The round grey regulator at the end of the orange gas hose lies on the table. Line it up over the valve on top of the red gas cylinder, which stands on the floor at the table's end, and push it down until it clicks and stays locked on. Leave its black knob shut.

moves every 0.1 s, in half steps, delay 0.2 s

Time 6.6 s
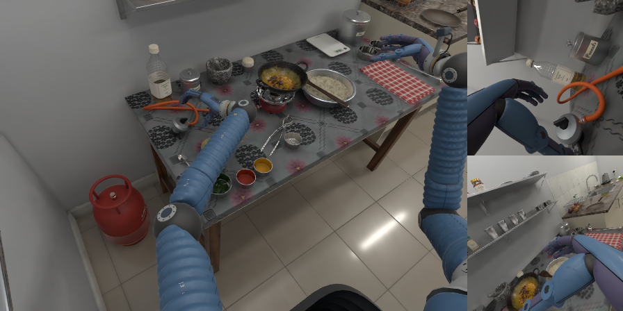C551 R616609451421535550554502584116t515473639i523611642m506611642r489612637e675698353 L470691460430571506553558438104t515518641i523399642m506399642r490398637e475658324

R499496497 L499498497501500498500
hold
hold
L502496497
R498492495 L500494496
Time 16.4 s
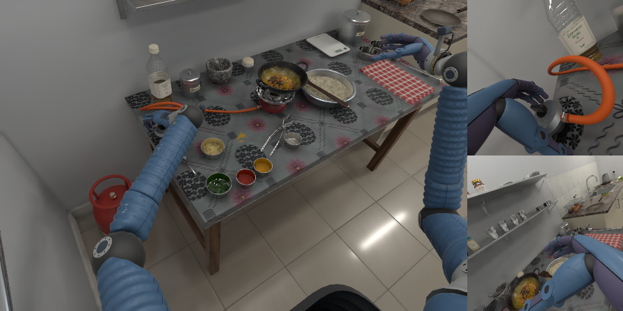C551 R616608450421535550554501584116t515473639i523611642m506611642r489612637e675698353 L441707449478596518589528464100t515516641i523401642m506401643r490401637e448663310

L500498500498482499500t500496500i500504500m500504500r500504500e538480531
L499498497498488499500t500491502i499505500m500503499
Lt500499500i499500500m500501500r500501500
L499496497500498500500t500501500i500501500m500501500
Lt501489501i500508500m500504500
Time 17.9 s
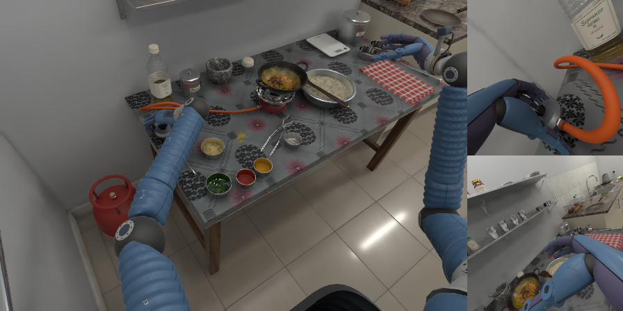C551 R616608450421535550554501584116t515473639i523611642m506611642r489612637e675698353 L441708450476596513595526481082t515512643i523415642m506415642r490415637e454660315

Lt500498501i500501500m500501500r500505500
Lt501483505i499510498m500507498r500502500
Lt501467507i499519496m500511497r500504500
Lt501457505i498524495m500514496r500505499
L499488497t501461504m500515496r500506499e505484512
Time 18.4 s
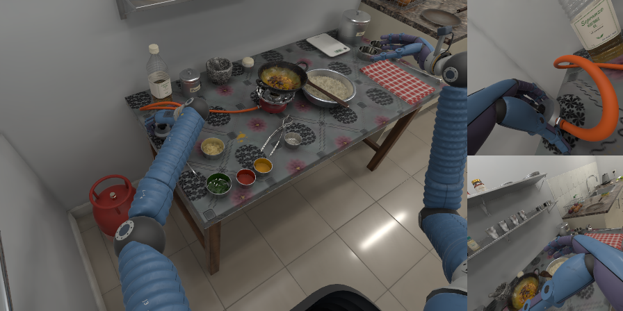C551 R616608450421535550554501584116t515473639i523611642m506611642r489612637e675698353 L441708450476596513595526481076t515507643i523417642m506416642r490420637e454660315

L498474496i498525495m500516496r500507499e494470510
L492456493e486462508
L486442488t500467501r501507499e481466505
L479434484500500500500
L475442479
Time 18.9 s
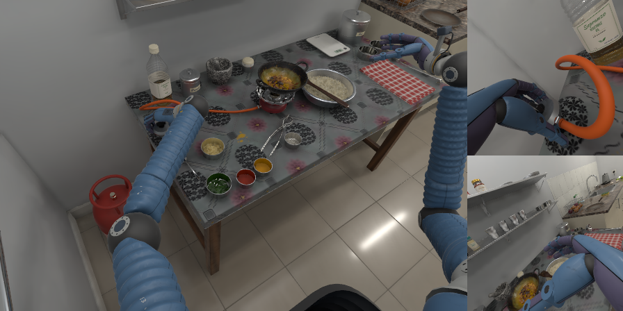C551 R616608450421535550554501584116t515473639i523611642m506611642r489612637e675698353 L440702449476596513595526481068t515499646i523417642m505416643r489420637e449653315

L478456483
Lt501467502
L498492495
hold
L499494497
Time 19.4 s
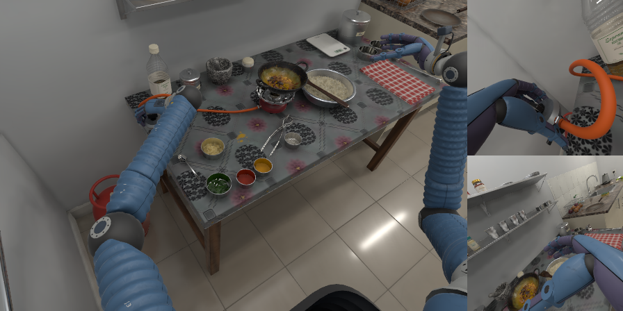C551 R616608450421535550554501584116t515473639i523611642m506611642r489612637e675698353 L436693446476596512595526481070t514502645i523417642m506416643r489420638e444651312

L499494497
Le524522507
Le536544506
Le544554507
Le549554507
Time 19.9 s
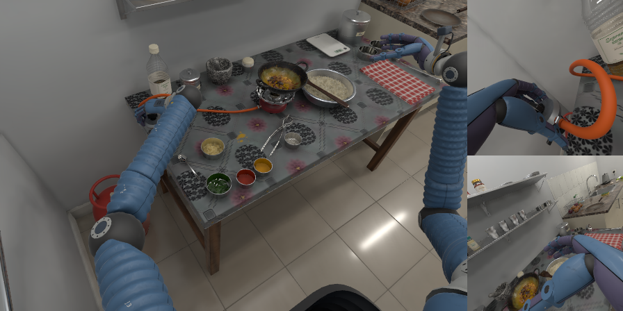C551 R616608450421535550554501584116t515473639i523611642m506611642r489612637e675698353 L436692446476596512595526481071t514502645i523417642m506416643r489420638e447655312

Le553550507
Le553546507
Lt501468502e557542509
Le559540510
L501494498e563534510
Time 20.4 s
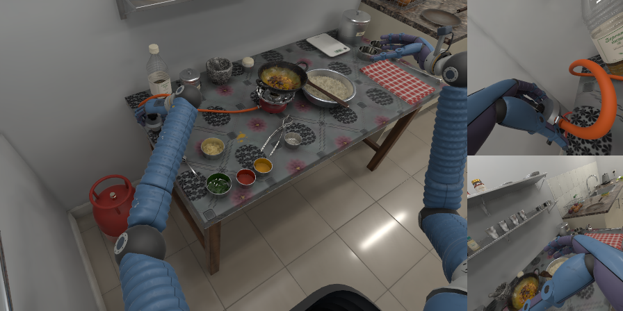C551 R616608450421535550554501584116t515473639i523611642m506611642r489612637e675698353 L436692446476596512595526481071t514502645i523417642m506416643r489420638e458669312

Le565532511
Le562524512
hold
hold
L498494496
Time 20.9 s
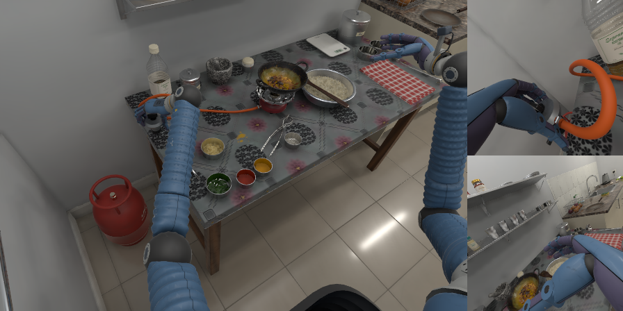C551 R616609450421535550554502584116t515473639i523611642m506611642r489612637e675698354 L436693446476596512595526481072t514503644i523417642m506416643r489420638e471677313

hold
hold
L500492496
L489490487501496503500e490494501
L473486475499494506500e467490493
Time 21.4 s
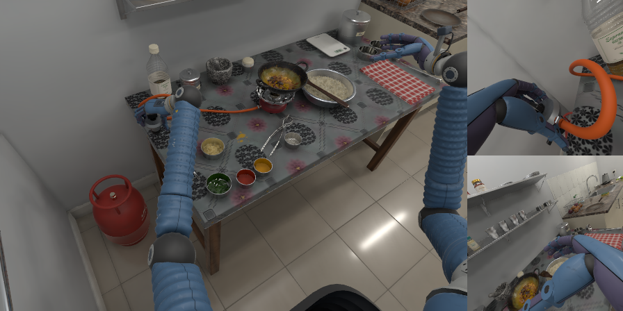C551 R616608450421535550554501584116t515473639i523611642m506611642r489612637e675698354 L436693446476596512595526481072t514503644i523417642m506416643r489420638e471677313

L454480460500492509500e441486483
L442474451500490509500e422480475
L434476442499490511500e423482470
L430478437497488510500e437492469
L428478436497488510500e450500467
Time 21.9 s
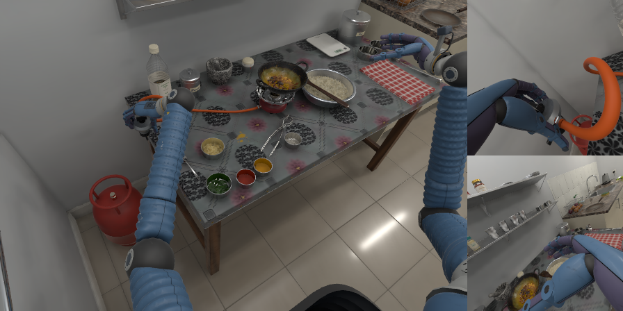C551 R616608450421535550554501584116t515473639i523611642m506611642r489612637e675698354 L424689436467594509593534488072t514503644i523417642m506416643r489420638e454675306

L428484436499490511500
L426492435499490511500t502468503m500516496
L426496435497490510500
L427502434497490510500
L429502435499490511500e458510456
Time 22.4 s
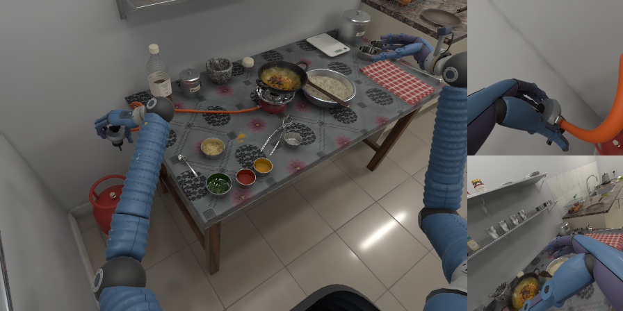C551 R616608450421535550554501584116t515473639i523611642m506611642r489612637e675698353 L404686420458591504591542496072t515503644i523417643m506416643r489420638e441678295

L430504437500492509500e460508457
L436504443498492508500e477514464
L449502453499492506500e490516474
L463500463500494504500
L478498478
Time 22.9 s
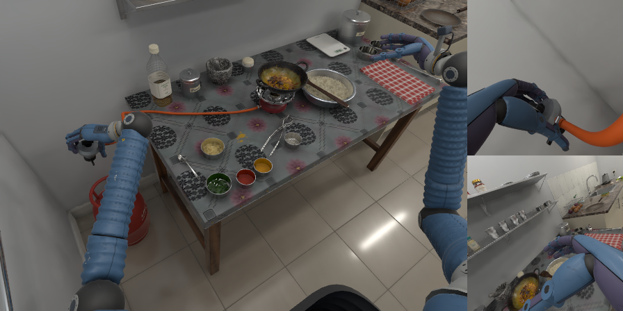C551 R616608450421535550554501584116t515473639i523611642m506611642r489612637e675699353 L386688405451587500587549502072t515503644i523417643m506416643r489420638e432682284

L492498491499498502500
hold
hold
hold
Le514508508
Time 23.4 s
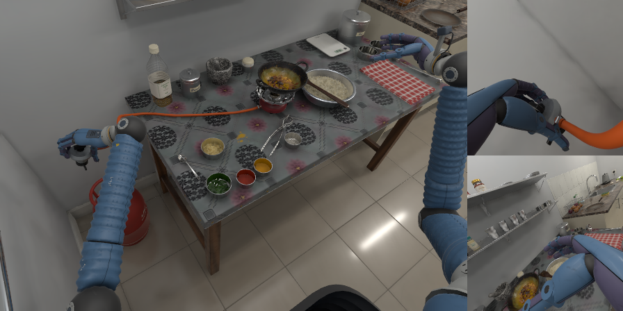C551 R616608450421535550554502584116t515473639i523611642m506611642r489612637e675699353 L383689402450586498586550503072t515503644i523417643m506416643r489420638e431683282

Lt500469503i497525495e534524512
Le551536515
Le558538519
Le560536520
Le558532519
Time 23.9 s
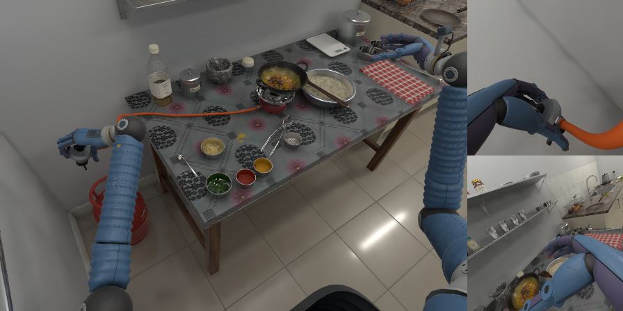C551 R616608450421535550554501584116t515473639i523611642m506611642r489612637e675699353 L384689402450587498587550503071t514503644i523417643m506416643r489420638e439690284

hold
hold
hold
hold
hold
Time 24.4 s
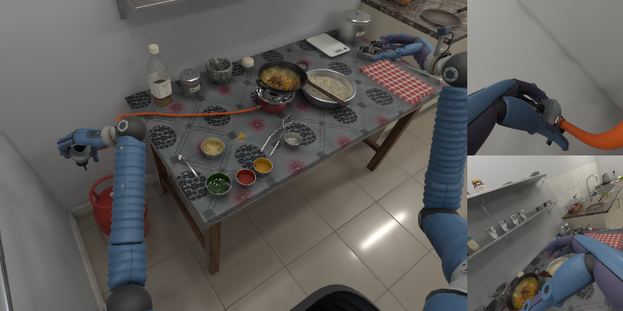C551 R616608450421535550554501584116t515473639i523611642m506611642r489612637e675699354 L383689402450586498586550503071t514502644i523417643m506416643r489420638e446694286

Le510500506
R499502497 L499500497
R499510497e483522502 L502510497e522520510
R499520497e477536508 L500522496e525538512
R498532499e479546509 L501536498e526552515
R498538499e482550508 L498538499500500500500e522554515
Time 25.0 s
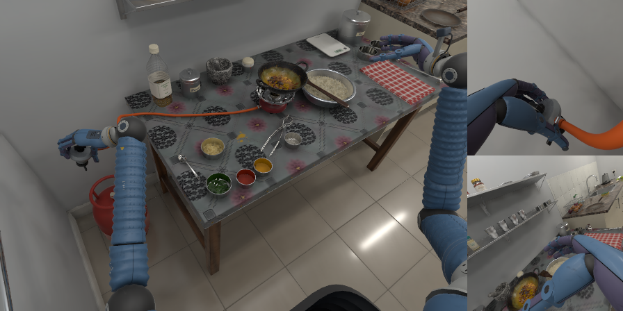C551 R616611450421535550554501584116t515473639i523611642m506611642r489612637e672702354 L384691402450586498586550503071t514502644i523417643m506416643r489420638e450698287

R498544496e482556504 L499546497e521558512
R498550495e481560501 L500550496e522560510
R500546496500500500500e486556501 L502548497e519558511
R501540498e490550506 L500542496e515554511
R499538497e492548507 L499538497e512550511
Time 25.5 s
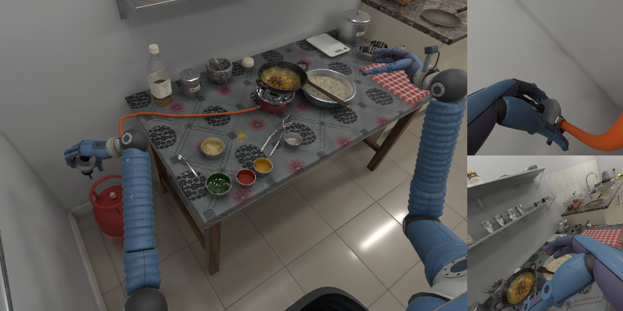C551 R616624450421535550553502584116t515473639i523611642m506611642r489612637e668717355 L384704402450587498587550502071t514502644i523417643m506416643r489420638e455714289

R499540497e491550504 L501538498e512550511
R499542497e492550502 L501540498500500500500e512550511
R499538497e494548506 L499538497e509550512
R499538497e494548506 L499540497e509552512
R499538497e496546507 L499538497e509552512
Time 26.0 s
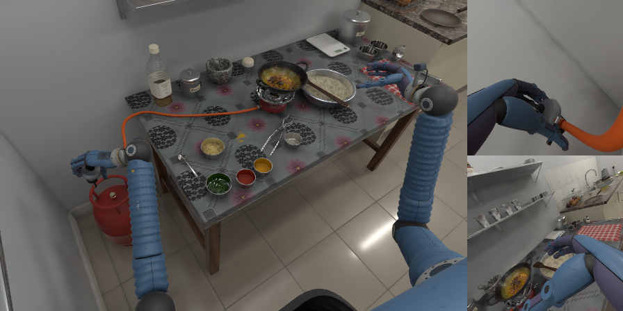C551 R616636451421535550554502584116t515473639i523611642m506611642r489612637e667729356 L384717402450587498587550502071t514502644i523417643m506416643r489420638e458729290

R500538496e494548506 L499538497e509552512
R500538496500500500500e494548506 L501538498e511552513
R499538497e496548507 L501538498e511552513
R499538497e498548508 L501538498e509552512
R499538497e498548508 L499536497e508554514
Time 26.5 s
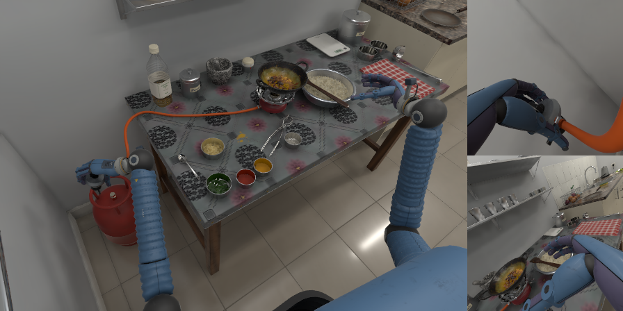C551 R616647451421536549554502584116t515473639i523611642m506611642r489612637e666742358 L384729402450587498587550502071t514502644i523417643m506416643r489420638e460744292

R499540497e496550507 L499538497e511556513
R499538497e496550507 L499540497e513554514
R500536496e496548507 L501538498e513554514
R500536496e498548508 L501534498e512552516
R500534496e499548511 L499530497e511552518
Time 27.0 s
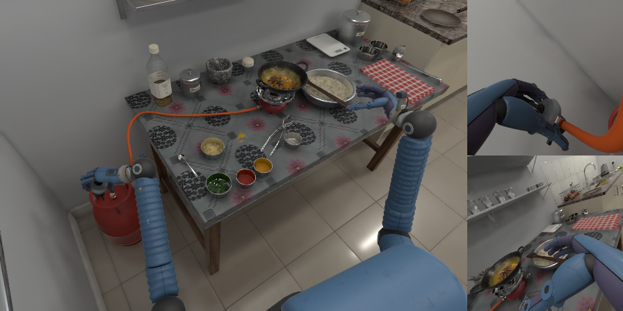C551 R615659451421536549554502584116t515473639i523611642m506611642r489612637e666754360 L384740402450587498587550502071t514502644i523417643m506416643r489420638e463759295

R500530496e498546512 L499530497e514554520
R500524496e500542516 L498522499t501471503m500515497r502507499e515552522
R500516496e500534516 L500512500e514542524
R500506496502500501500e496524511 L499502497502498501500e515526518
R501496494e494512503 L499492497e515508513
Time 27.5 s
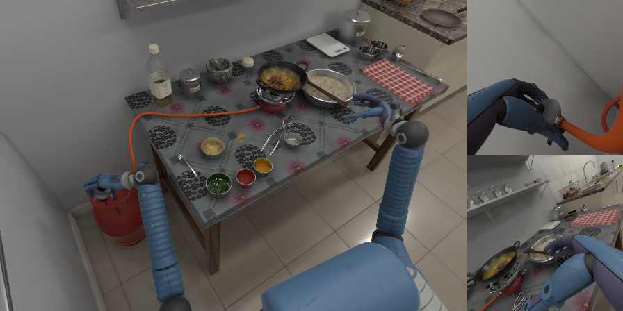C551 R616668450421536550554502584116t515473639i523611642m506611642r489612637e666764365 L384749402450587498587550502071t514502645i523417643m506416643r490420638e467773299

Re493506496 L501492498
hold
hold
hold
L499498497
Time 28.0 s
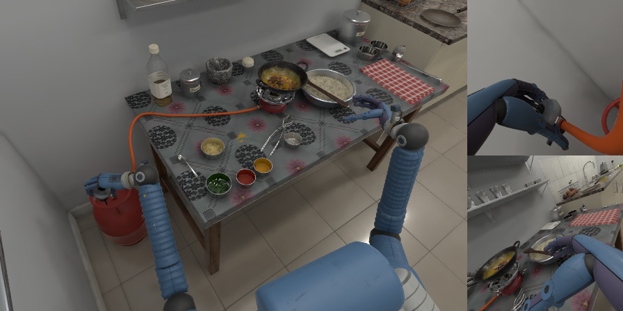C551 R616668450421535550554502584116t515473639i523611642m506611642r489612637e666765366 L384748402450586499586550503070t514502645i523418643m506416643r490420638e468773301

R499496497
L497502494502502497500t501470502e491502492
L492512491504506489500e471506482
L484522484508508482500e460508473
L481528480509510475500e457510466
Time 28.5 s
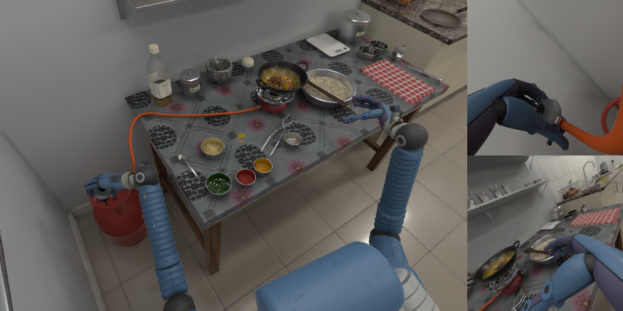C551 R616668450421535550554502584116t515473639i523611642m506611642r489612637e666765366 L383749402451587500587549502071t514503645i523417643m506416643r490420638e466774299

L479530477512512470500e452508459
L475536475514514467500e442508451
L472538473514516467500e435506445
L472542473512516466500e432504441
L472540473513516464500t502469503i498524495m500514497e432500438
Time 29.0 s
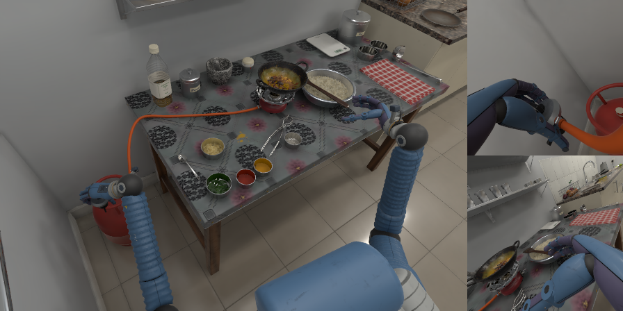C551 R616668450421535550554502584116t515473639i523611642m506611642r489612637e666765366 L379758397475596513596526496072t514504644i523417643m506416643r490420638e452777287

L474540474515516465500e434498438
L473538475514514467500e441496441
L470538483512512470500e459496459
L467532506509510475500e479488493
L461530533507506483500e489478524
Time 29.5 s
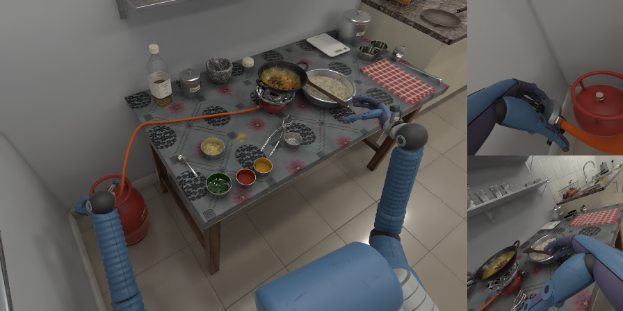C551 R616668450421535550554502584116t515473639i523611642m506611642r489612637e666765366 L374770392506597525599498484072t515504644i523417643m506416643r490420638e436776273

L459522553505504491500
L461518556e481462542
L467510555e468454532
L468508549e468454528
L469508547e482458536
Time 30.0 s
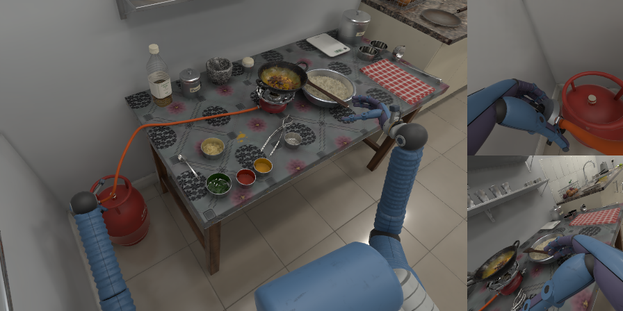C551 R616669450421535550554502584116t515473639i523611642m506611642r489612637e665765366 L365778403518594529597488479072t515504644i523417643m506416643r490420638e431768280

L472510546e492462543
L476510542
L480508535
L483510527
L484510523
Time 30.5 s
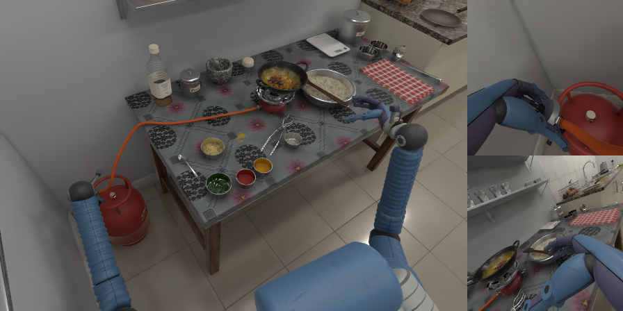C551 R616668450421535550554502584116t515473639i523611642m506611642r489612637e666765365 L358781415518594529597488479072t515504644i523417643m506416643r490420638e428758289

L485514522
L487516523
L488516521
L489520519
L488518516
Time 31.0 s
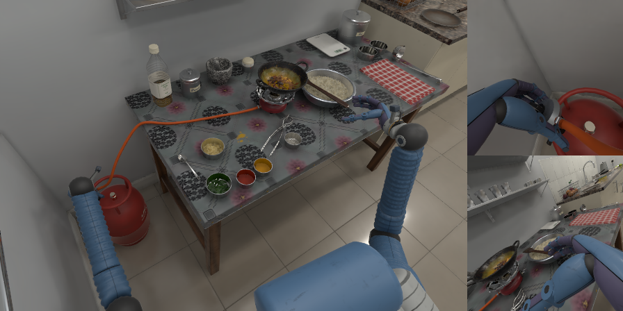C551 R616668450421535550554502584116t515473639i523611642m506611642r489612637e666765365 L354786422518594529597488479072t515504644i523417643m506416643r490420638e428753295

L490516513
L492512509
L495508509
L506506510499500506500
L524504514495500513500
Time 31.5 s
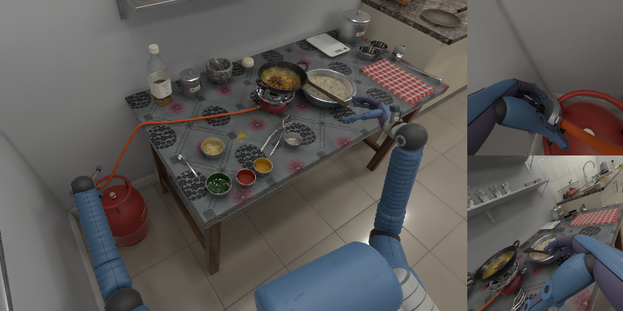C551 R616668450421535550554502584116t515473639i523611642m506611642r489612637e666765365 L352791427518594529597488479072t515504644i523417643m506416643r490420638e428748299

L541504521492500523500
L550502526490500529500
L553500528490498534500
L555500529488498533500
L550502526489500531500
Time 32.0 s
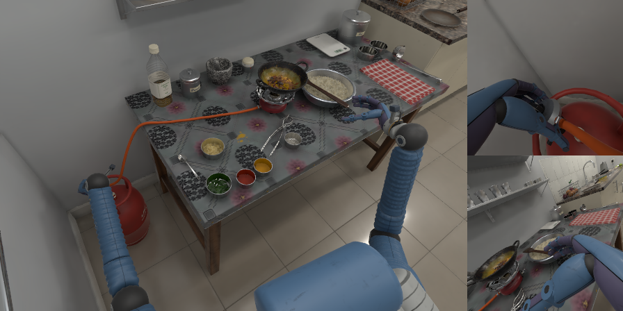C551 R616669450421535550554502584116t515473639i523611642m506611642r489612637e666765366 L359793432500597523598505479072t515504644i523417643m506416643r490420638e434753301

L536502518491500527500
L523504508493500521500
L511502504496500516500
L503498499497500510500
hold
